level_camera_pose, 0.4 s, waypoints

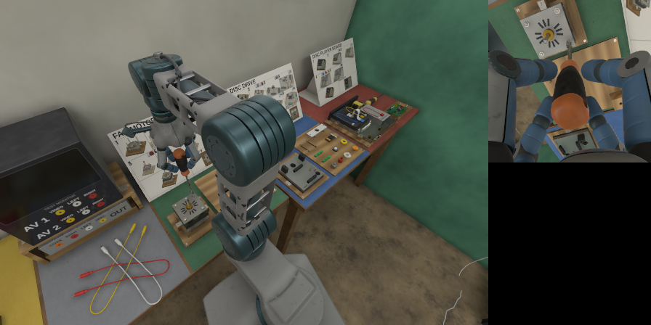R -186 472 428, 0 100 0, 45 0 89, 42, tips 0 -31 157, 30 0 157, 0 30 157, -30 0 157. Base. Camera 1562, 0 75 66, 100 0 0
R454618357500600500545500589042t500500500i500500500m500500500r500500500 B500500500

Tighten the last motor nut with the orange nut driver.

R454618357500600500456500590042
